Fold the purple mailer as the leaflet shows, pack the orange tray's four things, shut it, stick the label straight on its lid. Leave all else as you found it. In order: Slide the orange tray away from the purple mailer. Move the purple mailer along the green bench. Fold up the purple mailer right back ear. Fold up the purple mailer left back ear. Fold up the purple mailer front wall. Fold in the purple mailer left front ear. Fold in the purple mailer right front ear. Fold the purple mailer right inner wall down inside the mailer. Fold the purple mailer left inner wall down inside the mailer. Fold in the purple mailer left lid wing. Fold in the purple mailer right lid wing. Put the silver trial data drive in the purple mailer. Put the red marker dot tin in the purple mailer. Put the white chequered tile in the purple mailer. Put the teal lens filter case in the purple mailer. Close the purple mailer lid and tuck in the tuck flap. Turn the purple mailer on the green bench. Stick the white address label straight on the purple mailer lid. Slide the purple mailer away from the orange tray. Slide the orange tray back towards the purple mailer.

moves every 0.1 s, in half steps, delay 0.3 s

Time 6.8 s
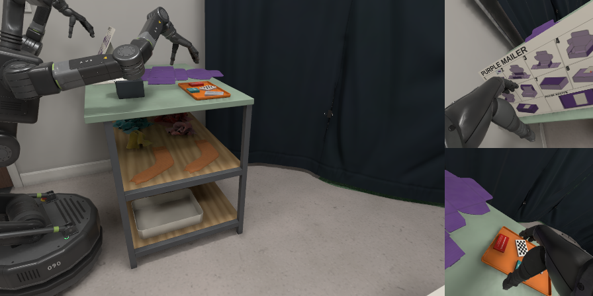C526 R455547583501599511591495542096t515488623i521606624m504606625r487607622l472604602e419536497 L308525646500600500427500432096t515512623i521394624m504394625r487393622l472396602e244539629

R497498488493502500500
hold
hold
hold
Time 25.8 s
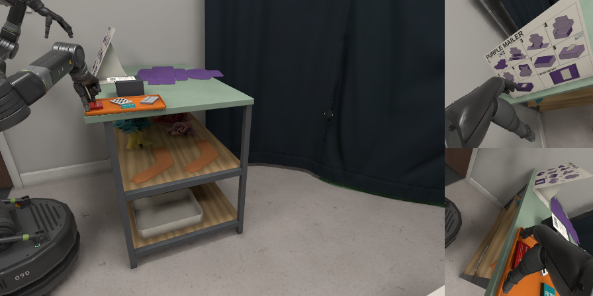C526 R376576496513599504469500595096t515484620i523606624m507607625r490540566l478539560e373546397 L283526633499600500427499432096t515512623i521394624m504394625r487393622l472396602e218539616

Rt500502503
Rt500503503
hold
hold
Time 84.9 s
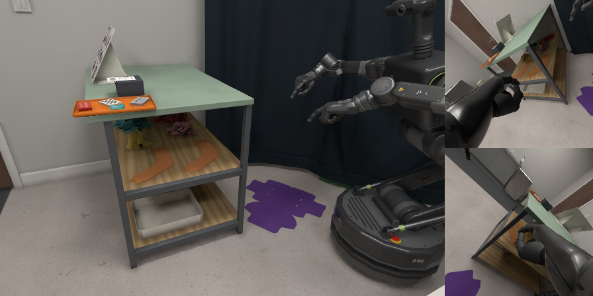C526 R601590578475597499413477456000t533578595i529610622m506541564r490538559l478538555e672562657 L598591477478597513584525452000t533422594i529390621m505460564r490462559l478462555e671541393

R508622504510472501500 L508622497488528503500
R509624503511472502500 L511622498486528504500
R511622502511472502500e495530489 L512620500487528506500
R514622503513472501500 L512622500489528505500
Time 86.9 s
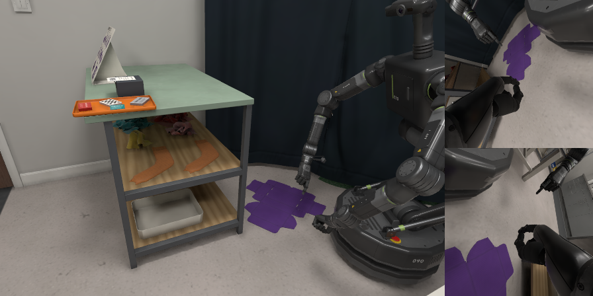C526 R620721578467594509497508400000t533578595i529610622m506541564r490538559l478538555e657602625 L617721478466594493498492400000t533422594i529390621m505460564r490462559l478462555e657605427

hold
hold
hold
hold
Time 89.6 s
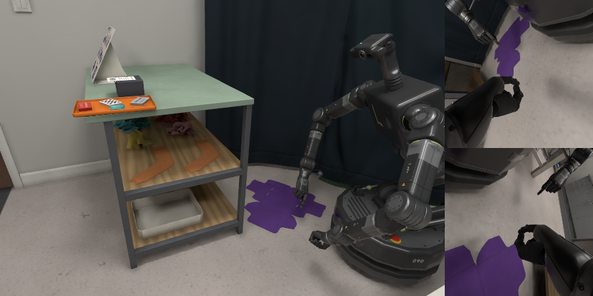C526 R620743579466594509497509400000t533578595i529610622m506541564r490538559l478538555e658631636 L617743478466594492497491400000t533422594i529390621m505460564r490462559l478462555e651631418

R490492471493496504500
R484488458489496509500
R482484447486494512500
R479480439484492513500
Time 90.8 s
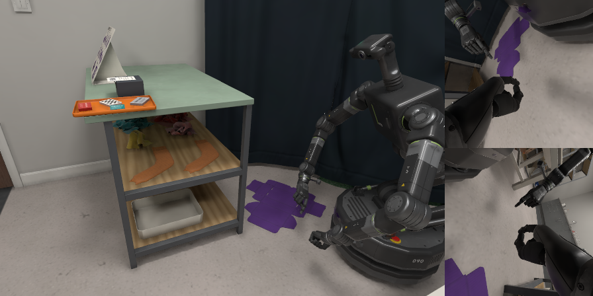C526 R608732548447583481510483402000t533578595i529610622m506541564r490538559l478538555e664644625 L617743478466594492497491400000t533422594i529390621m505460564r490462559l478462555e651631418

R490484471493496512500e545534459
R495494484497498509500e546532458
R499506496502500506500e548530456
R504516507506502501500e550526455
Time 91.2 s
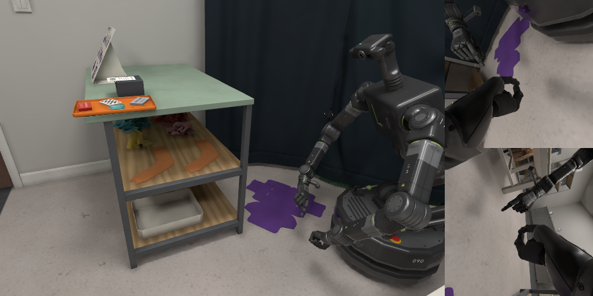C526 R605727537441576472515476404000t533578595i529610622m506541564r490538559l478538555e670649619 L617743478466594493497491400000t533422594i529390621m505460564r490462559l478462555e651631418

R513528520511504498500e552522456
R522538533513506494500e552518459
R530544542515508490500e550514460
R539552549517508486500e550510460
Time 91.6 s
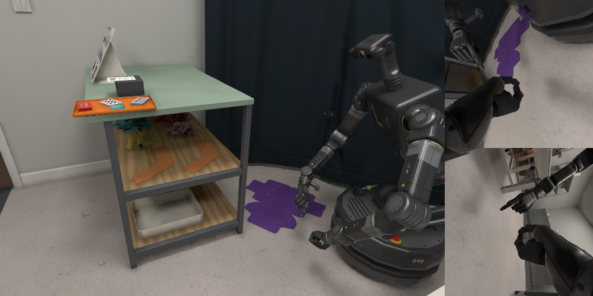C526 R604728536438573471517477404000t533578595i529610622m506541564r490538559l478538555e680655610 L617743478466594493497491400000t533422594i529390621m505460564r490462559l478462555e651631418

R548554555520508482500e547508462
R556556556520510480500e545506466
R561552556520510480500e542502470
R563548556520510480500e539500472
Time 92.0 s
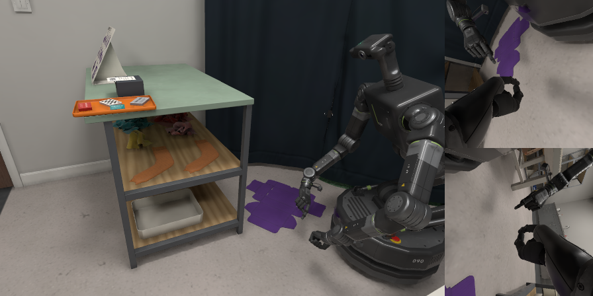C526 R610738545443580483511486402000t533578595i529610622m506541564r490538559l478538555e692658602 L617743478466594493497491400000t533422594i529390621m505460564r490462559l478462555e651631418

R563544552517510479500e534498475
R563538545514508481500e528498477
R556530538513506484500e526498481
R546522530510506486500e519498485
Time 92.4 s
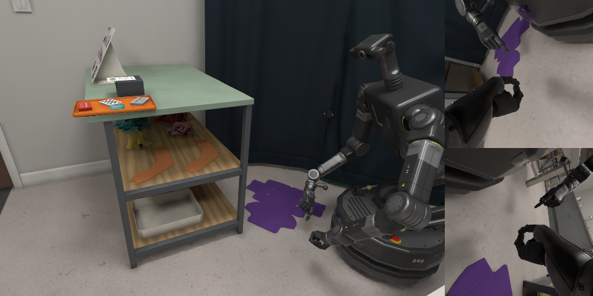C526 R626752559457590500502501400000t533578595i529610622m506541564r490538559l478538555e703659594 L617743478466594493497491400000t533422594i529390621m505460564r490462559l478462555e651631418

R533516521508504490500e512500490
R519508514504502495500e506500494
hold
hold
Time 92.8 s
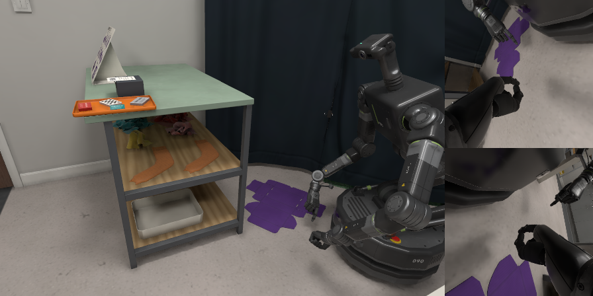C526 R636758566467594509498509400000t533578595i529610622m506541564r490538559l478538555e707658591 L617743478466594493497491400000t533422594i529390621m505460564r490462559l478462555e651631418

hold
hold
hold
hold
R499498498
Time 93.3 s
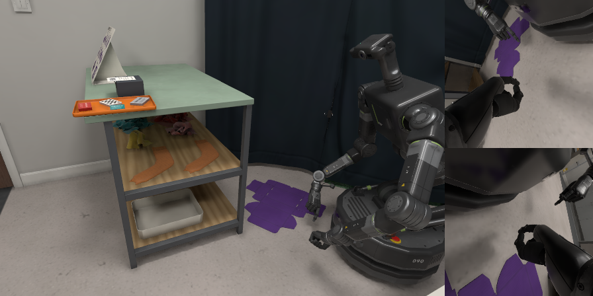C526 R639759568469594511497510401000t533578595i529610622m506541564r490538559l478538555e708658591 L617743478466594493497491400000t533422594i529390621m505460564r490462559l478462555e650631418

hold
R500498500
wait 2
L501496504501502502500
L497494514504502502500
L493492529508504504500
L487488547512506507500
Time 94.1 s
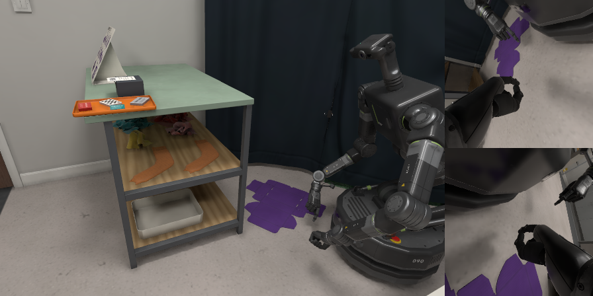C526 R638759568469594511497510401000t533578595i529610622m506541564r490538559l478538555e707658591 L617743478466594493497491400000t533422594i529390621m505460564r490462559l478462555e651631418

L485484560514508510500
L484480570515510512500
L481474580519510514500e518532524
L480470583522510515500e526536528
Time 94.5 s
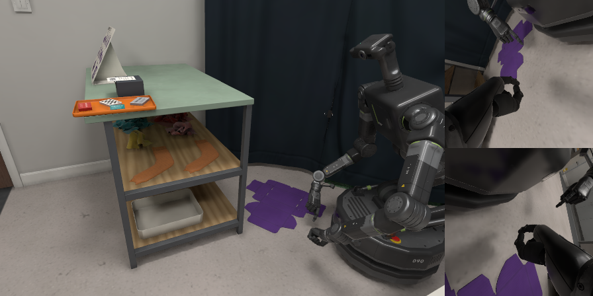C526 R638759568469594511497510401000t533578595i529610622m506541564r490538559l478538555e707658591 L615742484463593499494496400000t533422594i529390621m505460564r490462559l478462555e651633420

L481468584522512515500e531538532
L481466580520510516500e533540536
L483470573517508515500e539542537
L482472560514506517500e542540539
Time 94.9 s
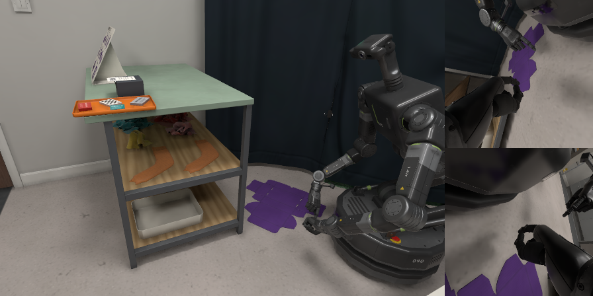C526 R638759568469594511497510401000t533578595i529610622m506541564r490538559l478538555e708658591 L611737501455588514487509401000t533422594i529390621m505460564r490462559l478462555e655639425

L484478549510506515500e547538543
L489486531508504512500e553536544
L494498516503500508500e556534545
L499512498496496505500e559530543
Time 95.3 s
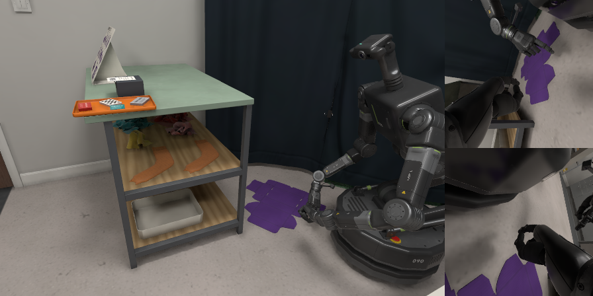C526 R638759568469594511497510401000t533578595i529610622m506541564r490538559l478538555e708658591 L606730518446579529478520405000t533422594i529390621m505460564r490462559l478462555e664650435

L507524481491494501500e560526544
L516534466488492496500e562522543
L525544455485490491500e561516541
L538552444482490488500e559512538
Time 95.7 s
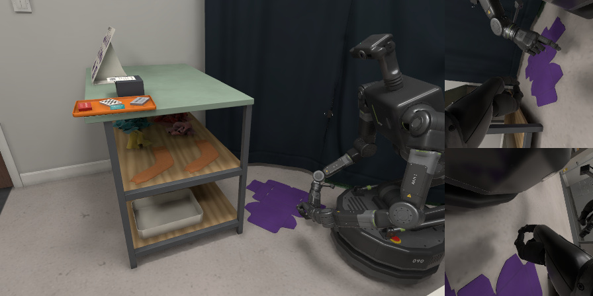C526 R638759568469594511497510401000t533578595i529610622m506541564r490538559l478538555e707658591 L605730521442576530477520405000t533422594i529390621m505460564r490462559l478462555e673655442

L548554438480490484500e557508536
L557556434478488481500e555506536
L563554435480488480500e549502530
L566550437481490479500e545500528
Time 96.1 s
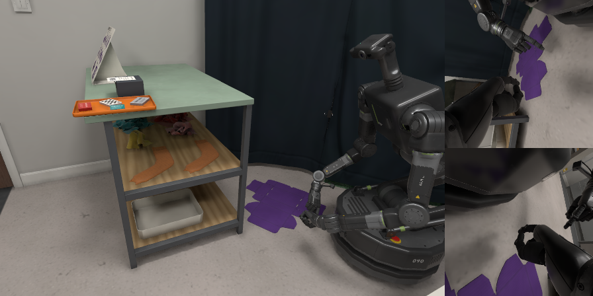C526 R638759568469594511497510401000t533578595i529610622m506541564r490538559l478538555e707658591 L610740511445582518484511402000t533422594i529390621m505460564r490462559l478462555e686658450

L565542443482492480500e538498525
L559534454485492484500e532498520
L551526464488492486500e524498515
L537518473491494489500e517498511
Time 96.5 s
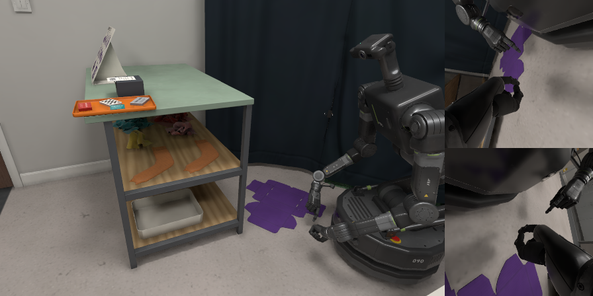C526 R638759568469594511497510401000t533578595i529610622m506541564r490538559l478538555e707658591 L624752497458591502493499400000t533422594i529390621m505460564r490462559l478462555e697659457

L521508484496498493500e509498506
L510502493498500497500
hold
hold
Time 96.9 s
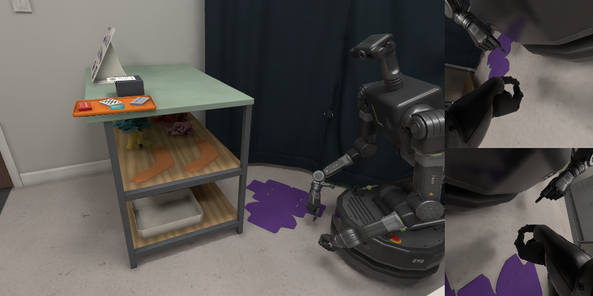C526 R638759568469594511497510401000t533578595i529610622m506541564r490538559l478538555e707658591 L635758488468594492497490401000t533422594i529390621m505460564r490462559l478462555e703658460

hold
B500499497
B500495488
B500489475
B500483461
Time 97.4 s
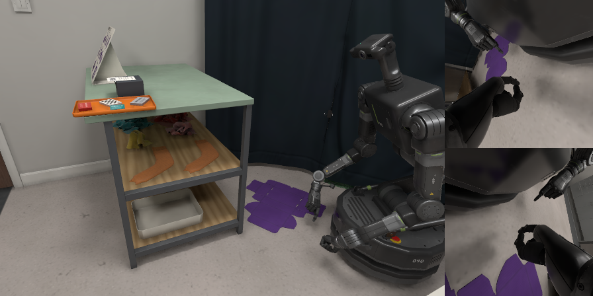C526 R638759568469594511497510401000t533578595i529610622m506541564r490538559l478538555e707658591 L636759487469595491497489401000t533422594i529390621m505460564r490462559l478462555e704658461

B500478449
B500474440
B500471432
B499469427
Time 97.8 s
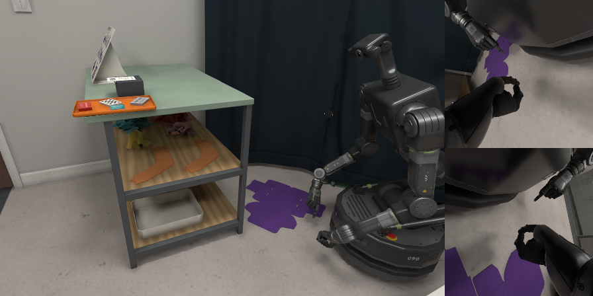C526 R642759578470594513490510401000t533578595i529610622m506541564r490538559l478538555e712658596 L634759498468595493490490401000t533422594i529390621m505460564r490462559l478462555e699658466

B499469425
R500498500500500500500 B499469427
B499470431
B499474438
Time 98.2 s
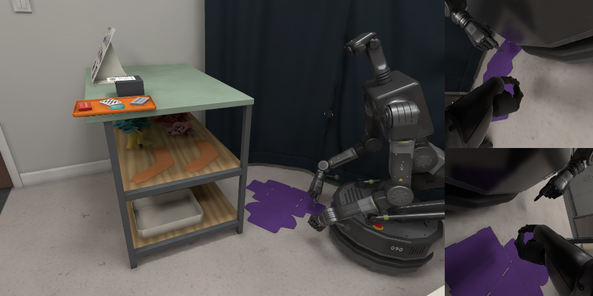C526 R655759606473594519471510405000t533578595i529610622m506541564r490538559l478538555e727658609 L631759528468595500471490405000t533422594i529390621m505460564r490462559l478462555e689659485

B500478447
B500483459
B500488472
B500494487
